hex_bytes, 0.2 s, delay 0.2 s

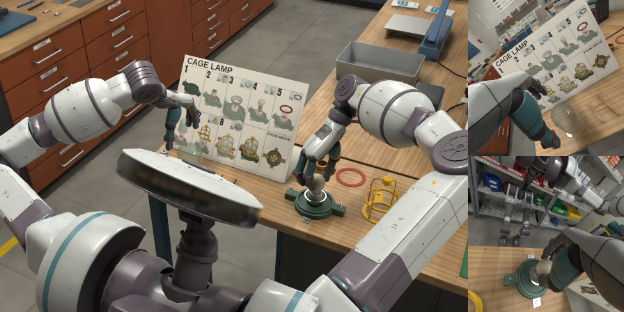R 224 924 1119, 2 100 -1, -87 1 -49, 35, tips 22 32 153, 34 87 154, 9 88 154. L -160 876 1278, 1 100 1, -46 1 -89, 103, tips 21 4 154, 34 -119 155, 9 -119 154. Base. Camera 1021, 0 60 80, 100 1 0

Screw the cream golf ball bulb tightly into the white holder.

8048048018067EB91BD40800800800800800800800800800800800800800800800236800800800800800800800800800800800800
